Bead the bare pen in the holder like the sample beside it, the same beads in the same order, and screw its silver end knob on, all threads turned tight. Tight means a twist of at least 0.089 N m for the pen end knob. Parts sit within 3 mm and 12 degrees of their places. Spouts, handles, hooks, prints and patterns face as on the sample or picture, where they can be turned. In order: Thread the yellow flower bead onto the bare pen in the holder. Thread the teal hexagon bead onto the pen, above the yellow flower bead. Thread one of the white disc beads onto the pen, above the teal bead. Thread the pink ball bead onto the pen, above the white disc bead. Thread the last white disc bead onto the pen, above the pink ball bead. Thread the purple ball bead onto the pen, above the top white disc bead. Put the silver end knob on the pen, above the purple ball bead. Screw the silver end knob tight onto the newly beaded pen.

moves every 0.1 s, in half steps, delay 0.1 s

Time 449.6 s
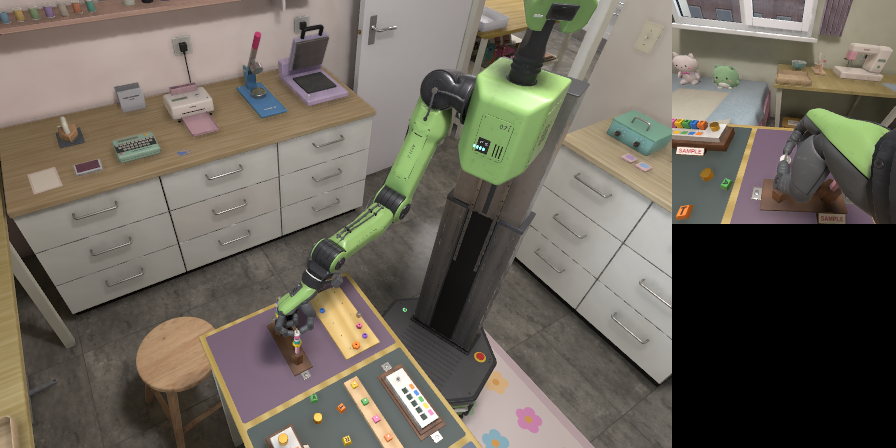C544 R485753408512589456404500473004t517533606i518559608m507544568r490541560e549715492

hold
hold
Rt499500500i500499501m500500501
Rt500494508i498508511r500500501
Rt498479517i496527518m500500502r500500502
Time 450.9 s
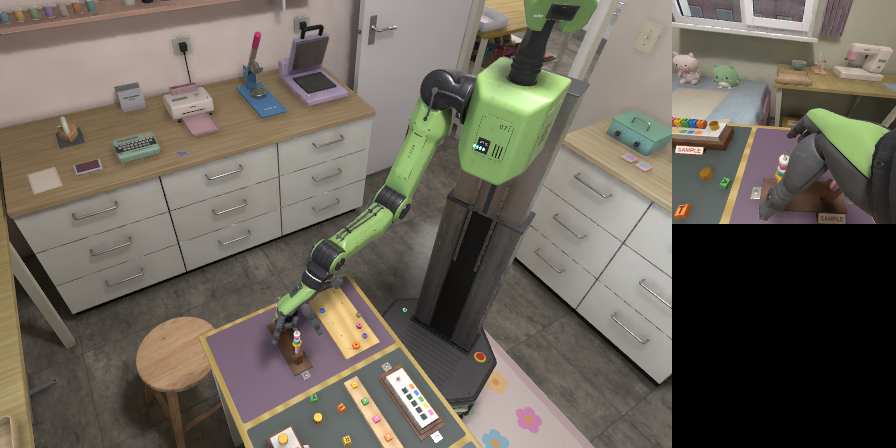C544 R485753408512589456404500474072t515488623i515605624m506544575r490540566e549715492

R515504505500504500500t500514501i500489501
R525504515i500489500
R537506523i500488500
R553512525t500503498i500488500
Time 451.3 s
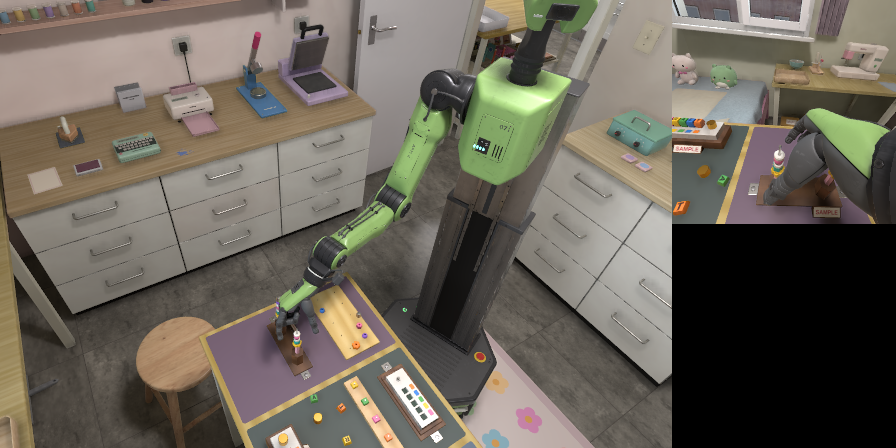C544 R487753413511589456403500475048t515504625i515590625m506544575r490540566e552718498

R567518523500496500500t499509500i500489500
R573522518500494500500t500512500i500488500
R573524512500494500500t500511500i500488500
R573526509500492500500t500510500i500489500
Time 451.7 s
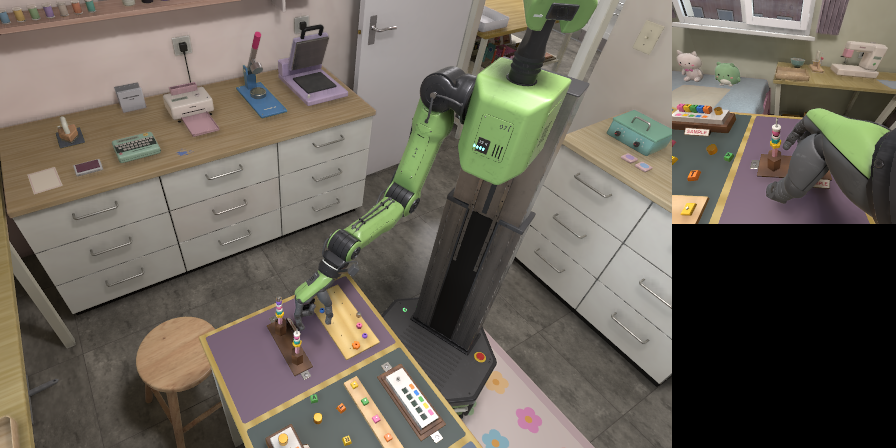C544 R498756420513589456404500472032t515513625i515575626m507544575r490540566e563721506

R575530508500492500500t500509500i500494500
R573532507500492500500t500509500i500497500
R572532505500492500500t500501499i500496499
R571534504500492500500t500501500i500499500
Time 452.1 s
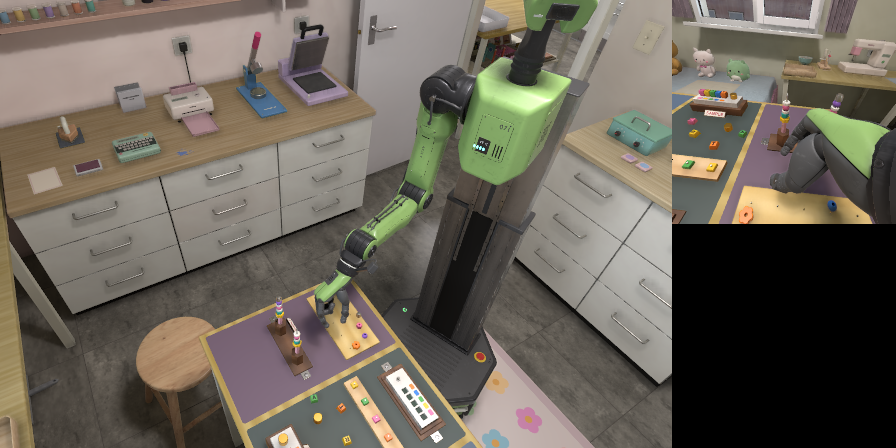C544 R512761425516588456406500466017t515523625i515567626m507544575r490540566e574722512

R571536504500494500500t500501500i500498500
R569540502500494500500t501506499i501495499m500500498r500500499
R565540501500494500500t500501500i500501500m499500500
R554536500501496501500t500503500i500502500r500500501
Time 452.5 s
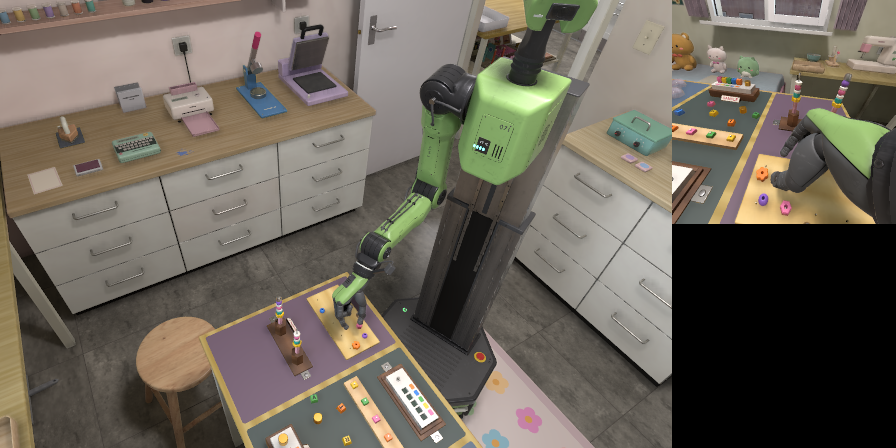C544 R525769428518588457408500461013t515526624i516563625m507544574r490540566e585722516

R545530497501496501500m500500501r500500501
R534524493
R525516491
R519510491
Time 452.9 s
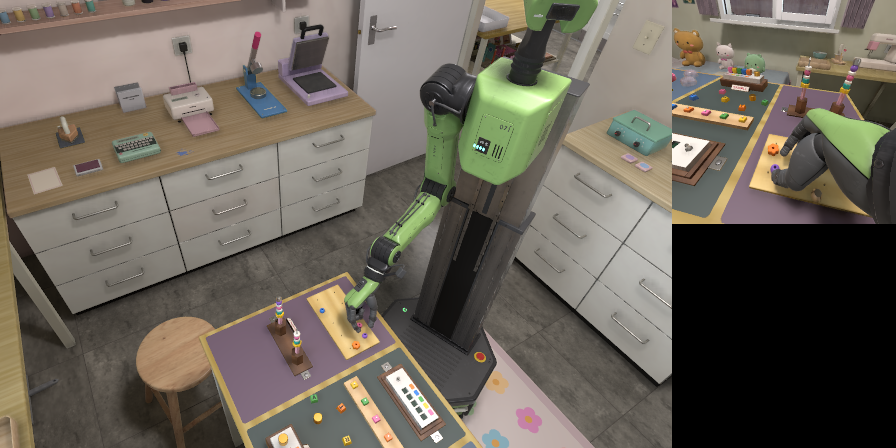C544 R531775430519588457409500458013t515527624i515566625m506544574r490540566e589721517

R515506489
hold
hold
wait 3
R505506482
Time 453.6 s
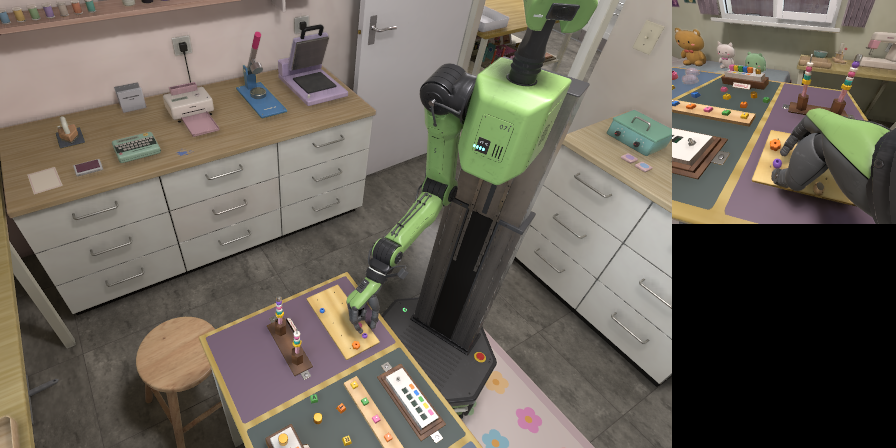C544 R532775430519588457409500458013t515527624i515566625m506544574r490540566e590721517

R504510475
R505518476503500500500
R505522479
R507520483
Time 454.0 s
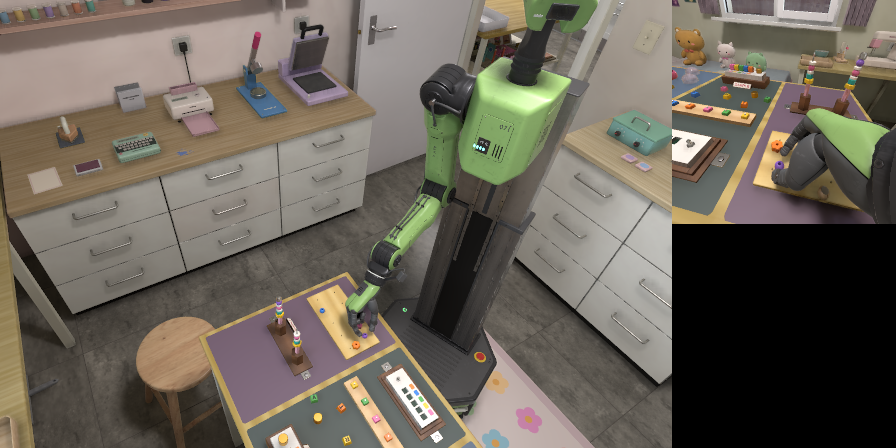C544 R532778428520588458409500457013t515527624i515566625m506544574r490540566e587721515

R509516486
R509510489
hold
hold
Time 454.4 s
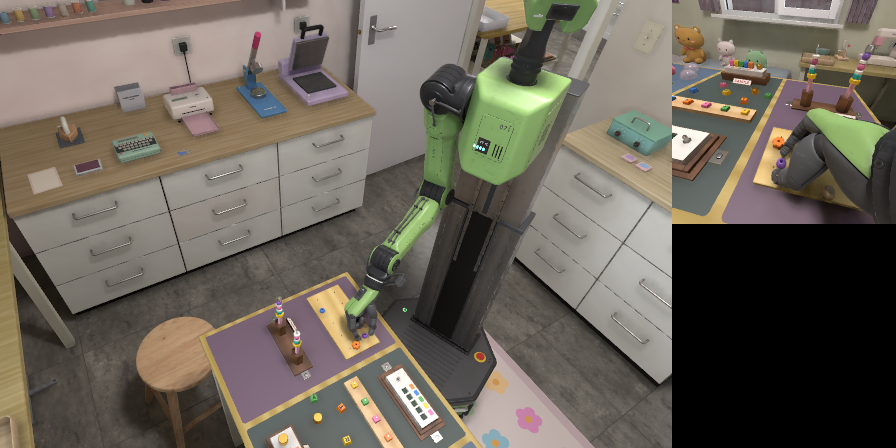C544 R531780428520588458409500458013t516527624i515566625m506544574r490540566e587721514

Rt500505500i500496500
hold
Ri500495500
Rt499504500i500495500
Rt499504500i500495500
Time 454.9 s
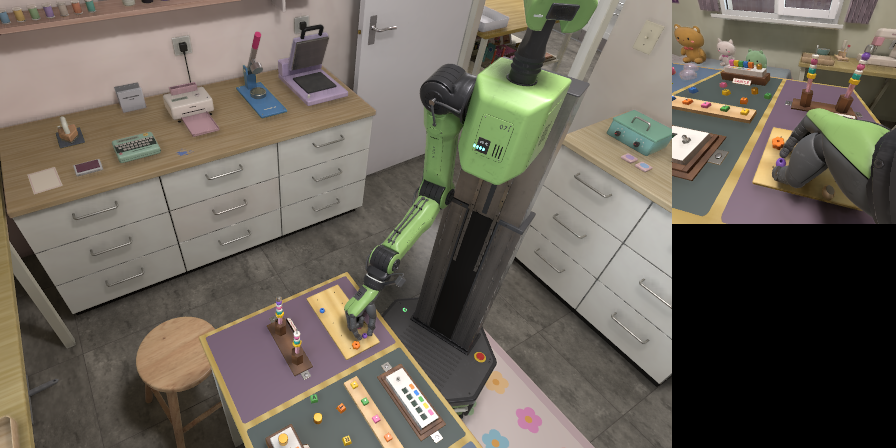C544 R531780428520588458409500458006t516532624i516562625m506544574r490540566e587721514

Rt499504500i500495500
Rt500503499i501497499r500500499
Rt500507497i501493497m500500497r500500497
hold
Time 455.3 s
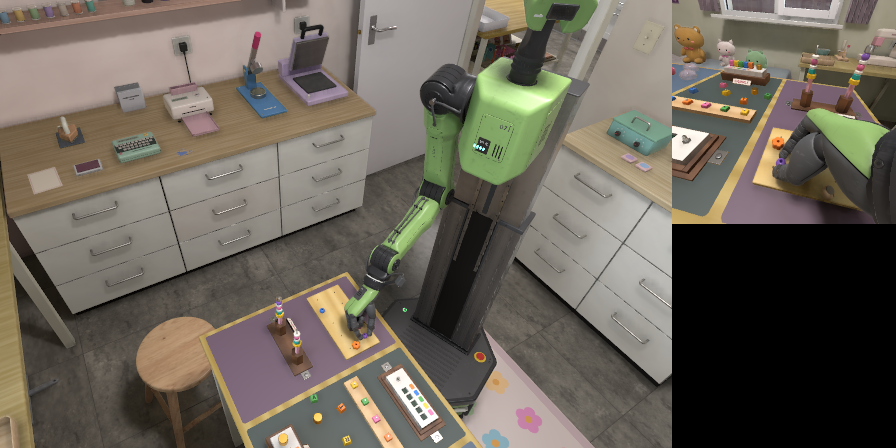C544 R531780428520588458409500458004t516533625i516560626m506544574r490540566e587721514

Rt500507498i501494498m500500497r500500497
Rt500506499i501495499m500500497r500500497
Rm500500497
Rm500500497r500501498
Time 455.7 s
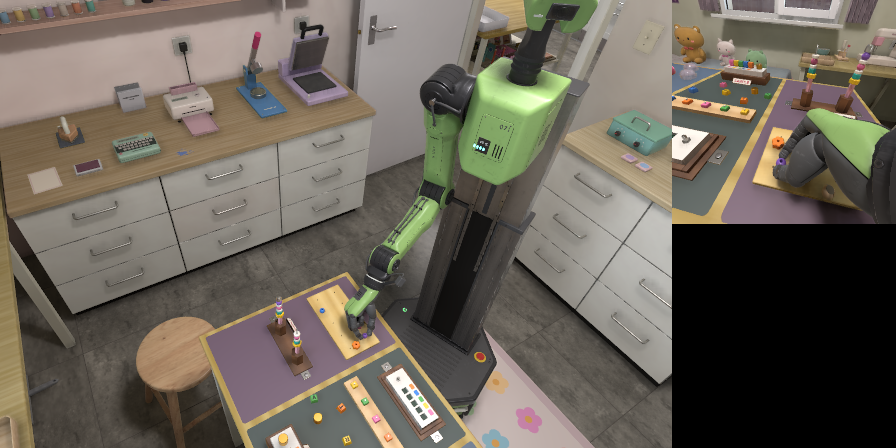C544 R531780428520588458409500458004t516533624i516559625m507544570r490540562e587721514

R509498489
R509486489
R506466486
R499446484
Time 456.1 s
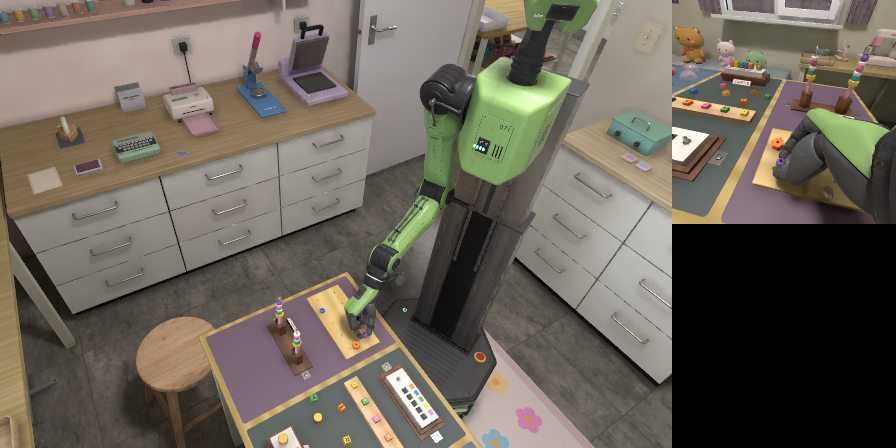C544 R531778428520588458409500457004t516533624i516559626m507544568r490541560e587721515

R490430482500502500500
R474418477500504500500
R462416473501506501500
R452422468501506501500
